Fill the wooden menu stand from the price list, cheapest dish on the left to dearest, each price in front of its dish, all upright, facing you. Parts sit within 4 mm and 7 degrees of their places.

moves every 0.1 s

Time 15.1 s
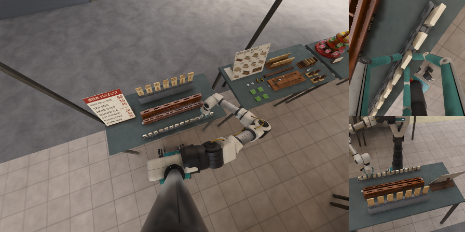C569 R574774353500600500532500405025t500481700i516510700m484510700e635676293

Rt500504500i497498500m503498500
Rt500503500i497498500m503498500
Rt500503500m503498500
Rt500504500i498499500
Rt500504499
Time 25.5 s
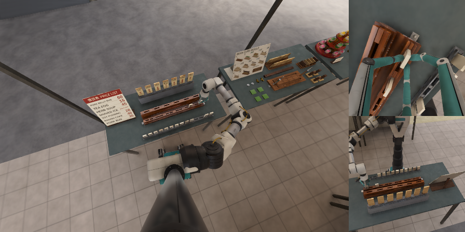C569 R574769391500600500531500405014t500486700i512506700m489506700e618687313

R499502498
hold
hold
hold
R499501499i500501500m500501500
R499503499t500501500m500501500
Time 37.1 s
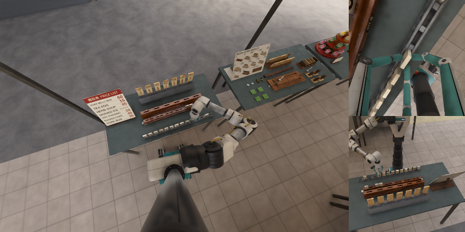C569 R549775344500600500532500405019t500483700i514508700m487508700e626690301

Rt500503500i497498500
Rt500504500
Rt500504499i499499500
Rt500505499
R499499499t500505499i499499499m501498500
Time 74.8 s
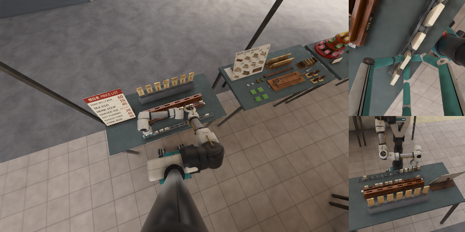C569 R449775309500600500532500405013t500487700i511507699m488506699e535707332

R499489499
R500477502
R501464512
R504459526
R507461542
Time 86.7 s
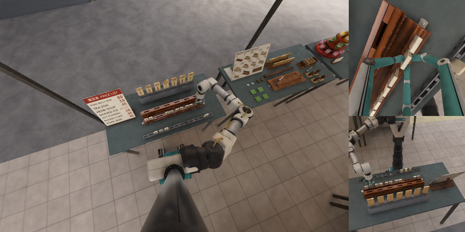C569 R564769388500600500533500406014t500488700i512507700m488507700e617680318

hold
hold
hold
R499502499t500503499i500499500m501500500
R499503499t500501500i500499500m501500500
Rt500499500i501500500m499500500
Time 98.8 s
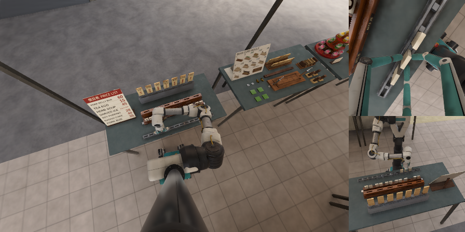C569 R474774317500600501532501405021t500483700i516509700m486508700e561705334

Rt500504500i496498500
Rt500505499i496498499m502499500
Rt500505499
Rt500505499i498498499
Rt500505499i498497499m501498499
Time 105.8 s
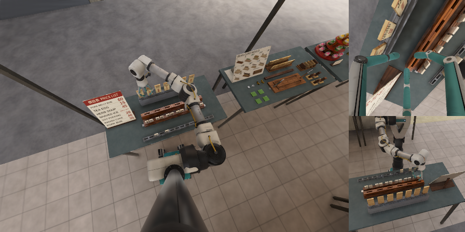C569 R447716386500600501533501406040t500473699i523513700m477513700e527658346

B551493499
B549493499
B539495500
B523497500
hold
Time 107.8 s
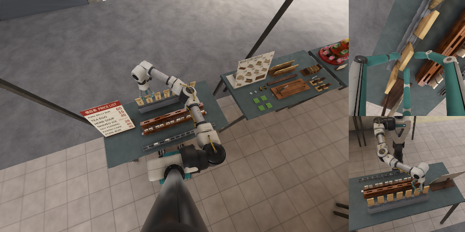C569 R447729385500600500532500405040t500473699i523513700m477513700e527664346

hold
hold
hold
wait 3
Rt500502501i498499501m502499501
hold
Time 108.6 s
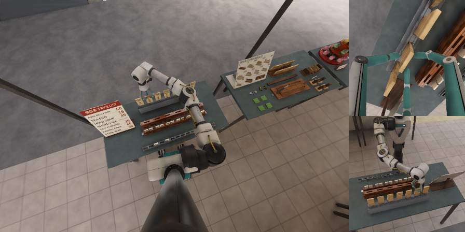C569 R447730385500600500532500405038t500474700i522513700m478513700e527666346

Ri497499501m503499501
Rt500503500i496498500m504498500
Rt500504500i496498499m504498499
Ri496497499m504497499
Rt500504500i496498500m504497500
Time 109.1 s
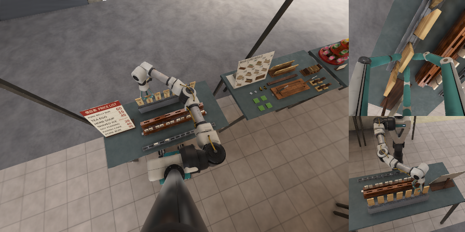C569 R447730385500600500532500405026t500479700i517510700m483510700e527666346

Rt500504500i497498500m503498500
Rt500504500i497498500m503499500
Rt500504499
Rt500505499
hold
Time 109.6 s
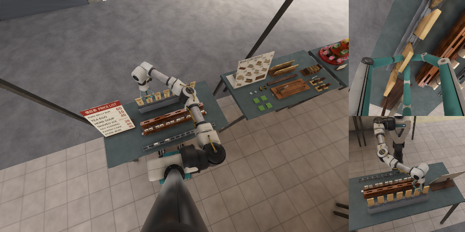C569 R447730385500600500532500405017t500486700i513508700m487508700e527666346

Rt500504500
Rt500504500
Ri500500499m500499499
Ri501500499m500497499
R500501499m499496499
Ri501498500
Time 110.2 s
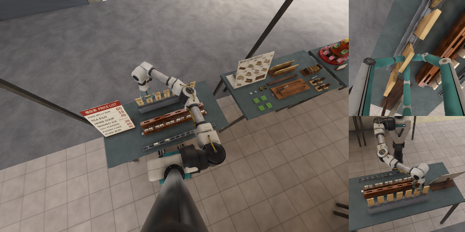C569 R447730385500600500532500405016t500488700i514509699m486508699e527666346

Ri501497500
Ri500496501m501497500
hold
hold
hold
R499488499
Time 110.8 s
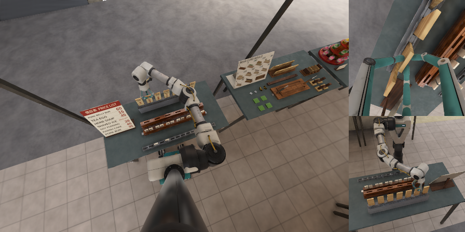C569 R447730385500600500532500405016t500488700i514508700m486507700e527666346

R500474498
R501460493
R505455487
R514464479
R526479474
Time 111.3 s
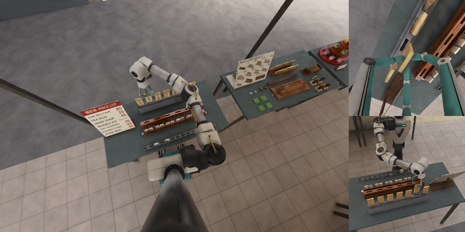C569 R449717381500600500532500405016t500487700i514507700m486507700e530660348

R544494477
R560503483e566504508
R572507491e575504505
R577509496
R578510499
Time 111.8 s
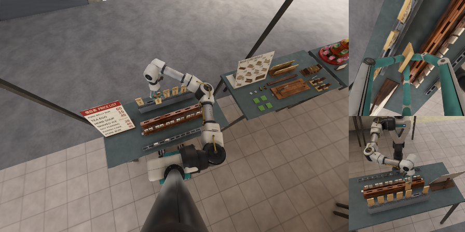C569 R470717377499600501532501405016t500487700i514507700m486507700e554661350

R578511500
R578510502
R578509502
R578509502
R578510501
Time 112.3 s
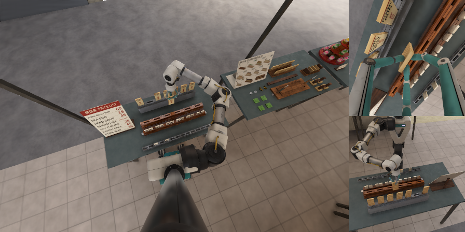C569 R502721378499600500532501405016t500487700i514507700m486507700e581664345

R578510501
R578512500
R575515497
R569519493
R555524486
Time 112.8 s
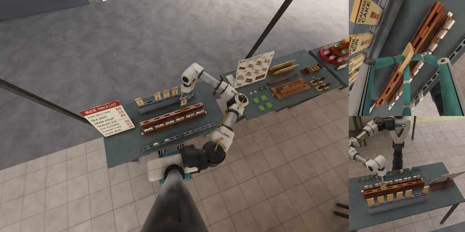C569 R531727377499600500532500405016t500487700i514507700m486507700e605666333

R540528481
R523526480
R512521482
R505514487
hold
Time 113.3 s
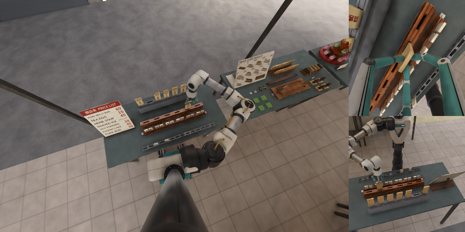C569 R539735371500600500532500405016t500487700i514507700m486507700e614668325

hold
hold
hold
hold
R499501501
R499502503500499500500
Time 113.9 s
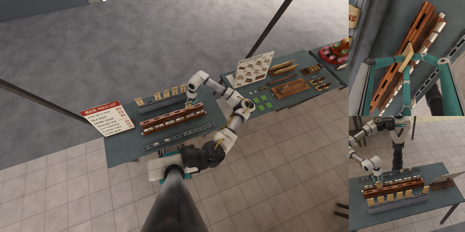C569 R539735371500600500532500405016t500487700i514507700m486507700e615668324

R499504503
R499505501
R499507500
R499509499
R499511498
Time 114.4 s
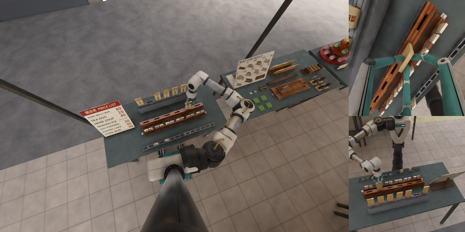C569 R539738372500600500533500406016t500487700i514507700m486507700e614669325

R499512497
R499512497
R499511497
hold
hold
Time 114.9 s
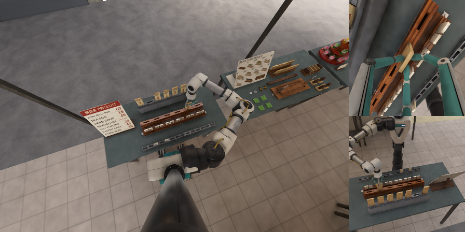C569 R539742371500600500533500406016t500487700i514507700m486507700e614671324

hold
hold
R499502498t500502499i499500499m500501500
R499503498t500501500i500500499m500501500
Rt500499500i501500500m499500500
R499502499t500498500i502500500
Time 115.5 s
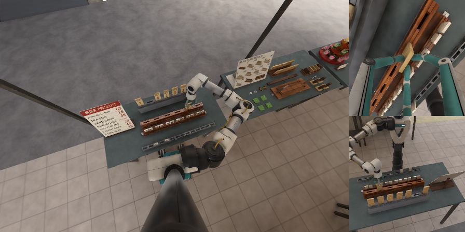C569 R539743371500600500533500406018t500486701i514508700m486508700e614671324

Rt500498500i502501501m498500500
R499499499t500497500i503501500m497501500
R499492499t500493500i505503500m495503500
R499481501t500489499i508505499m491505499
R496468510t500491499m493505500
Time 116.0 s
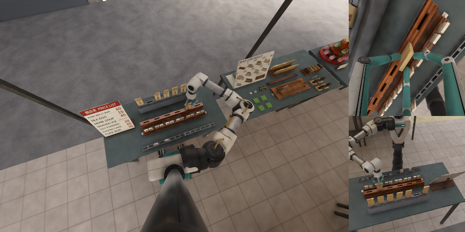C569 R539740371500600500533500406036t500476700i522512700m479512699e614670324

R492458523i503502500m497503500
R487458540
R483462555
R481468564m500499500
R480473568
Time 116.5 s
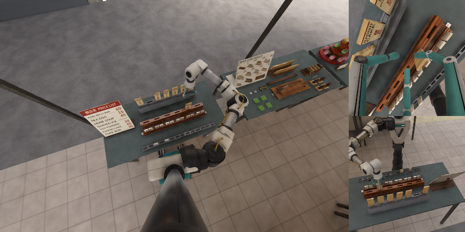C569 R534725389500600499533499406040t500473700i523513700m477513700e605666333

R480479568
R481486566
R484502554
R489517539
R493528522
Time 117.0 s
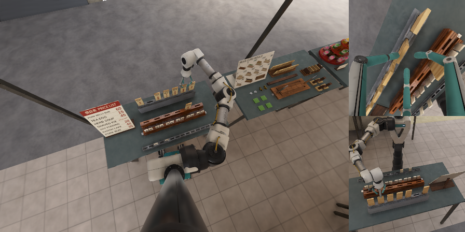C569 R529724411500600499533499406040t500473700i523513700m477513700e586662343

R497529510
R499522503
hold
R499505499501501500500
hold
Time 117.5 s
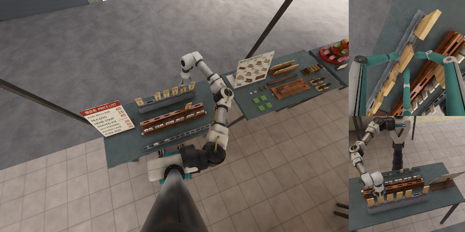C569 R529730413500600500533500406040t500473700i523513700m477513700e584665343

hold
hold
Rt500502501i497499500m502499501
hold
Ri497499500m503499500
Rt500503500i497498500m504498500
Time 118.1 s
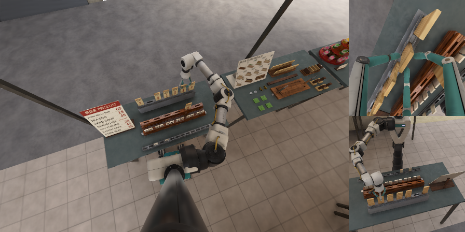C569 R529730413500600500532500405035t500475701i520512700m479512700e584665343

Rt500504500i497498500m504498500
Rt500504500i497498500m504498500
Rt500504500i497498500m504498500
Rt500504500i497498500m504498500
Rt500504499i497498499m503498499
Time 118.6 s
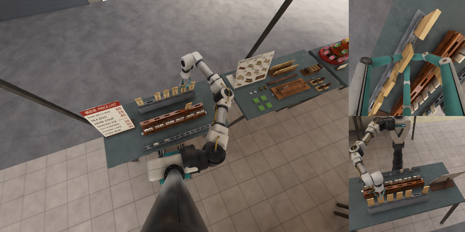C569 R529730413500600500532500405022t500482700i515509700m486508700e584665343

Rt500505499i498499500
Rt500504499
Rt500504500
Rt500504500
hold
R499498498t500505499i499499499
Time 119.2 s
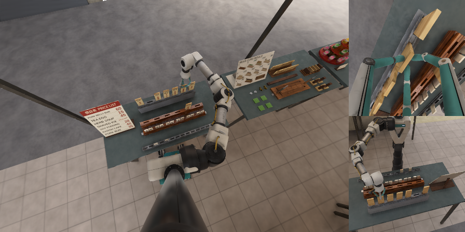C569 R529730413500600500532500405016t500488700i514509700m487508699e584665343

R499487498t500506498i499497499
R500473497t500506498m500498501
R502460490t500506498i498495499m500497501
R505455480m500495500
R507466461m501495499
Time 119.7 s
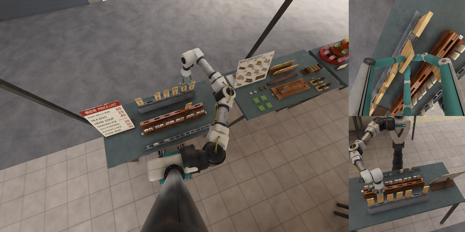C569 R529721411500600500532500405015t500489699i513508699m487509701e586661343

R506481445
R495499433e535504483
R481510430
R467518432
R458523434
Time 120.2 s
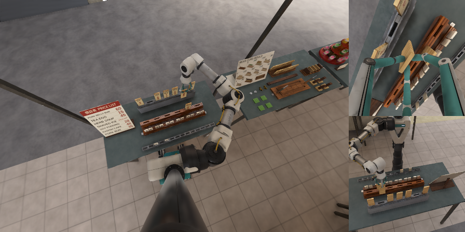C569 R526718389500600501532501405015t500489700i513508699m487508700e597662338

R458527437
R463530440
R475533447
R487533456
R496529467
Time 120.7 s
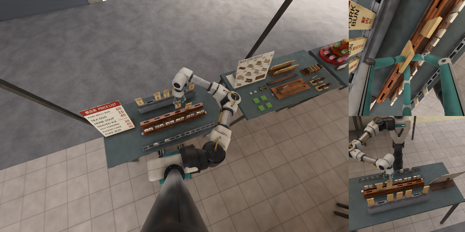C569 R514730368500600501532501405015t500489700i513508699m487508700e596669338

R501522477
R502514486
hold
hold
hold
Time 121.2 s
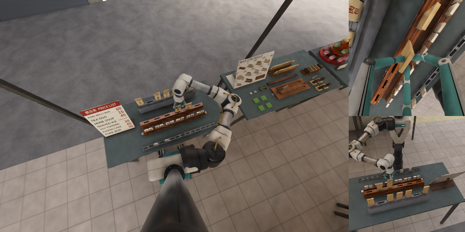C569 R514735362500600500532500405015t500489699i513508699m487508700e598672336

hold
R497501496500499500500
R495502494
R495504494500498500500
R496506496
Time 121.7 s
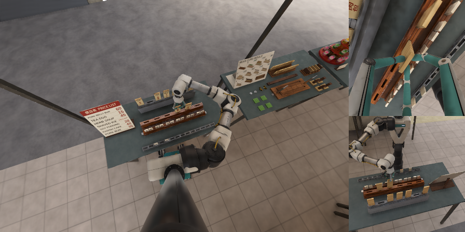C569 R513736361500600500533500406015t500489699i513508699m487508700e598672336

R498508497
R499510498
R499511500
R500512501
R500512502
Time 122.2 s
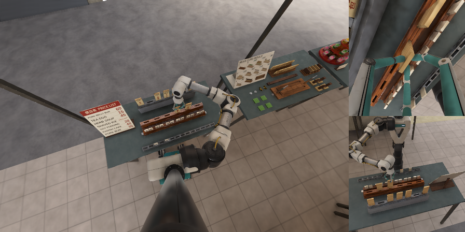C569 R513740361500600500534500406015t500489700i513508699m487508700e598674336

R500511502
R500508501
hold
hold
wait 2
R499502499t500502500i500499500m500500499
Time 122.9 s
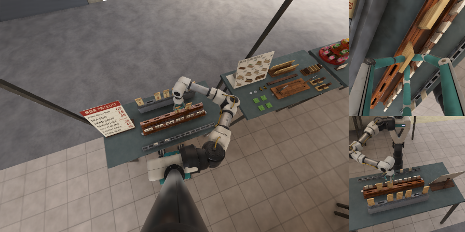C569 R513742362500600500534500406015t500489700i513508699m487508700e598675335

R499503499t500501500i500500501m500500501
Rt500499500i501500500m499500500
Rt500498499i502501499m498500500
Rt500498499i502501499m497501499
R499500499t500497500i503501500m497501500
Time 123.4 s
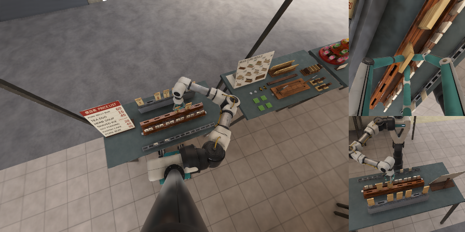C569 R513743362500600500534500406020t500487699i515510699m485509700e598675335

R499491499t500490500i507503500m494503500
R499481501t500488500i509505500m492504500
R497467511i506503500m494503499
R495458524500501499500t500496500i502501500
R493457542
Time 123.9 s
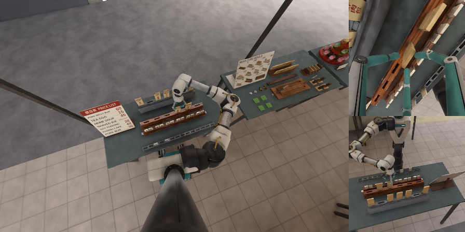C569 R513735365500600500534500406040t500474699i523514699m477513699e596672337

R491462556
R490468566
R490473571
R489479572
R490486570
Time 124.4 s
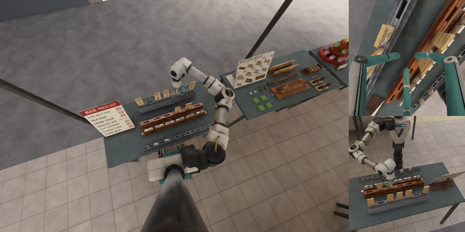C569 R510722389500600499533499406040t500474699i523514699m477513699e584664344

R491502557
R494517542
R496528524502501500500
R498529512
R499522504
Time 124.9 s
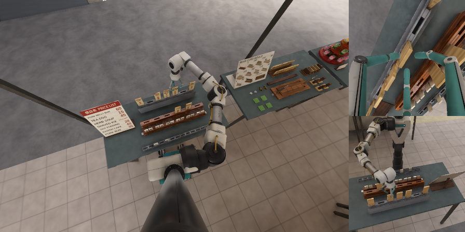C569 R508727406501600499533499405040t500474699i523514699m477513699e574664347

hold
hold
R499502498
hold
hold
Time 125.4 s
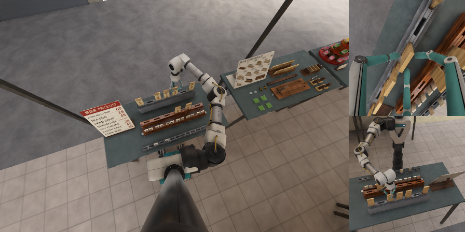C569 R508730406500600500532500405040t500474699i523514699m477513699e574665347

Rt500502501i498499501m502499501
hold
Ri498499501
Rt500503500i497498500m503498500
Rt500503500i497498500m503498500
Rt500503500i496498500m503498500
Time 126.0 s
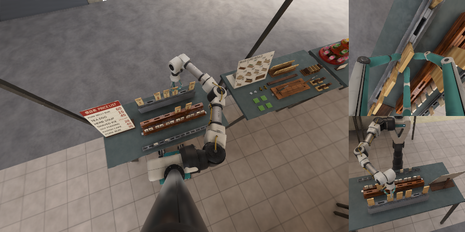C569 R508730406500600500532500405032t500478700i520512700m480511700e574665347

Rt500503500i496498500m503498500
Rt500503500i496498500m504498500
Rt500504500i496497499
Rt500504500m503498500
Rt500504500
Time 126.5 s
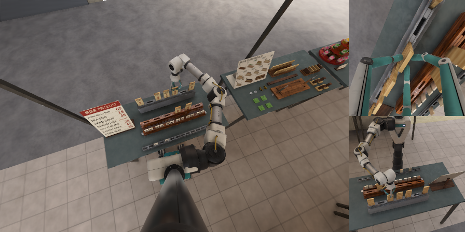C569 R508730406500600500532500405019t500484700i514508699m486508700e574665347

Rt500504499
Rt500505499
hold
R500498499t500504499m501500499
R500488499m501499499
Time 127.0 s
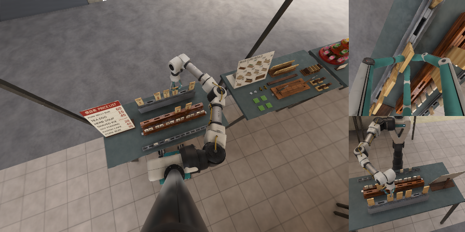C569 R508730406500600500532500405016t500488699i513508699m487509700e574665347

R500475498
R500462495i500498500m500497499
R501456488
R503465476i499497501m501496500
R502479462
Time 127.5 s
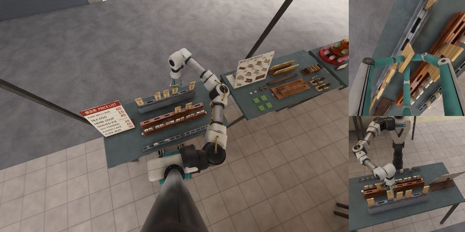C569 R509717402500600501532501405016t500488699i513508700m486508700e576660347

R496497449
R487509440
R477516435
R472520433
R469521433
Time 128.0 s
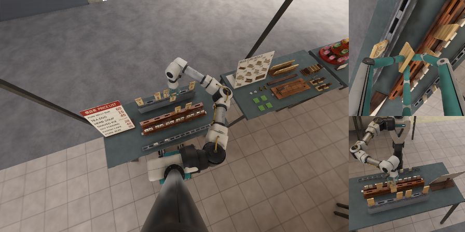C569 R502720380500600501532501405016t500487700i513508701m486507700e582664345

R468523434
R469523437
R470524441
R474524450
R479524459
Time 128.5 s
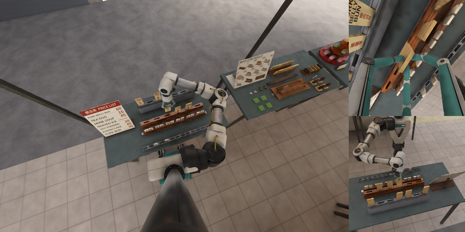C569 R491729358500600501532501405016t500487700i513508701m486507700e578670345

R487522472
R493520484499500500500
R496514492
R498508497
hold
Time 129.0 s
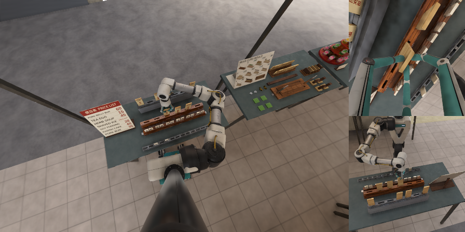C569 R489735353500600500532500405016t500487700i513508701m486507700e576674345

hold
hold
R503502496500499500500
R506503495500498500500
R506505495
R504506496
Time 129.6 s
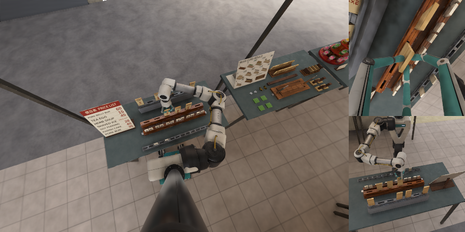C569 R490736352500600500534500406016t500487700i513508701m486507700e578675344

R502508498
R500510499
R498511500
R497512501
R495512502
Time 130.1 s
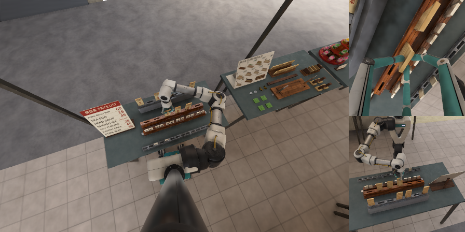C569 R491739352500600500534500406016t500487700i513508701m486507700e578677344

R495511502
R496508501
hold
hold
hold
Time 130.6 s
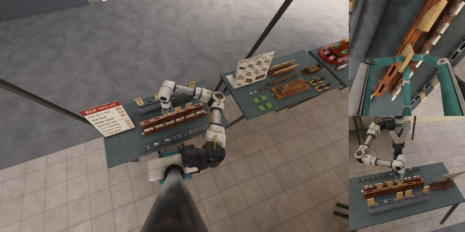C569 R490742353500600500534500406016t500487700i513508701m486507700e577678344

hold
R499502499t500502500i501500500m500501500
R499503499t500501500i500500501m500500501
Rt500499500i501500500m499500500
Rt500498500i501500500m498500500
Rt500497499i502501499m497501499
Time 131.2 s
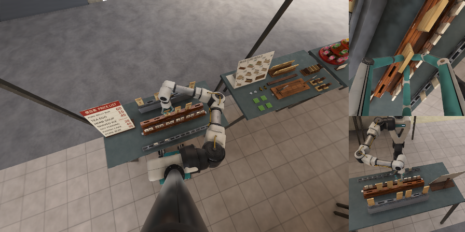C569 R490743353500600500534500406019t500486700i514508701m485508700e577678344

R500500499t500497500i503502500
R500493499t500492500i507504499m494504500
R499485500t500489500i508505499m492505500
R498472506t500492500i506503499m495504500
R498463515
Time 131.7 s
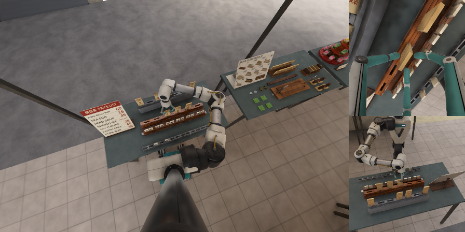C569 R490738354500600500534500406039t500474700i523513700m477513700e577676344

R497460531
R497463546
R496469557500501500500
R496474563
R495477565
